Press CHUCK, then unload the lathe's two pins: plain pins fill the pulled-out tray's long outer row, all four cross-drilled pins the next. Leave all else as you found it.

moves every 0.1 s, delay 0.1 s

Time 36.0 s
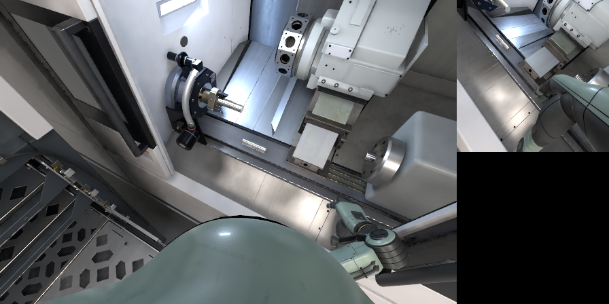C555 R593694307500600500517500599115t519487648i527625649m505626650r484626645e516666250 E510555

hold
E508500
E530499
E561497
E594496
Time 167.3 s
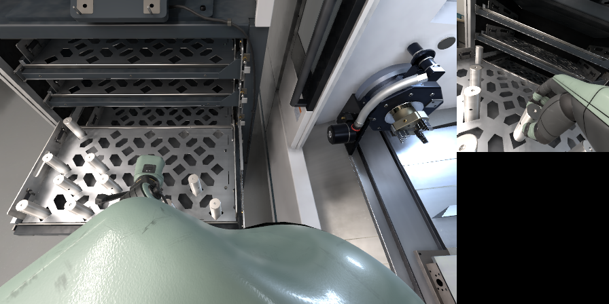C558 R428665328472595514499485599029t519531649i531579650m507579650r486552567e502666245 E545557

R501499494
R501499495
R501500496
R501501497
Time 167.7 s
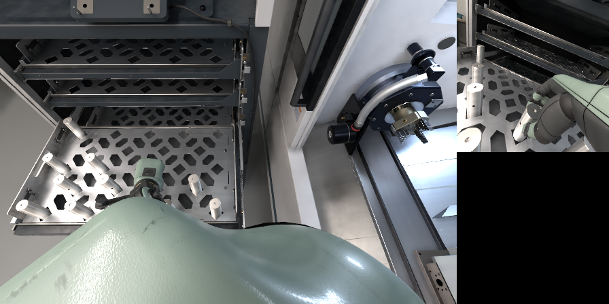C558 R428667326472595515498484599029t519531649i531579650m507579650r486552567e505666243 E545557

R501501499
R501501502499500500500
R500501503497500500500
R500500504497500500500
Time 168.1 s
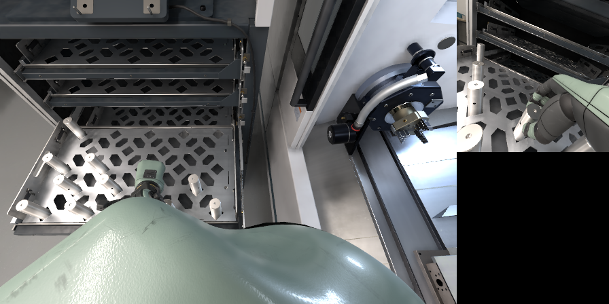C558 R428669326472595514498485599029t519531649i531579650m507579650r486552567e505666243 E545557

R500500503497500499500
R500500503498500499500
R500501503498500500500
R500501503498500500500
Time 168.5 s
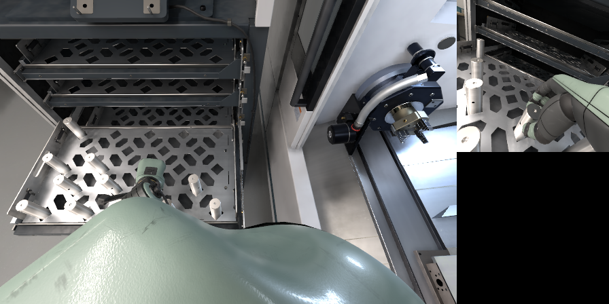C558 R427671328473596509498490599029t519531649i531579650m507579650r486552567e502666245 E545557

R500501503498500499500
R501500503498500499500
R501501502497500500500
R500501502497500500500
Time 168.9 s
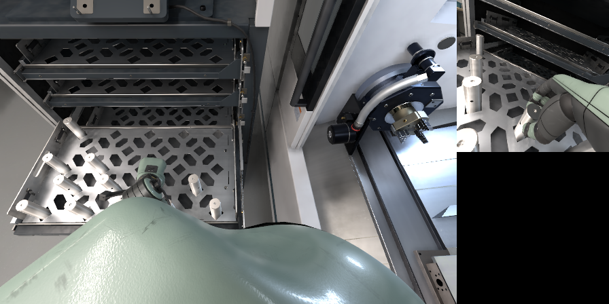C558 R427673329474596506498493600029t519531649i531579650m507579650r486552567e501666247 E545557

R500501502
R500501501
R501501499500500500500
R501499499
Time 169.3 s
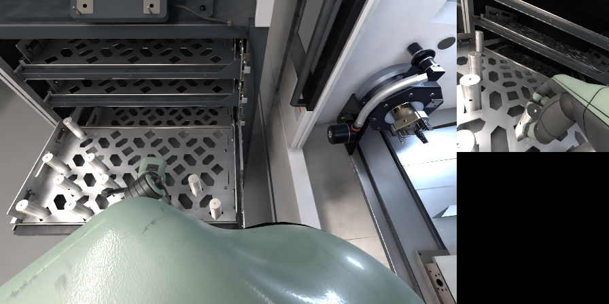C558 R427675330474597503498496600029t519531649i531579650m507579650r486552567e501666247 E545557

hold
Rt505529491i497487496m501485494
hold
R501496500
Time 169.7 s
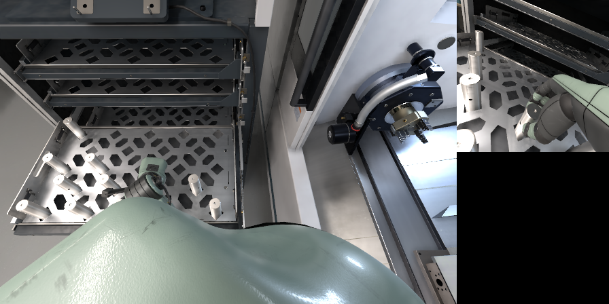C558 R427675330474597503498496600029t520531649i531579650m508579650r486552567e500666248 E545557

hold
R500497500
hold
hold
hold
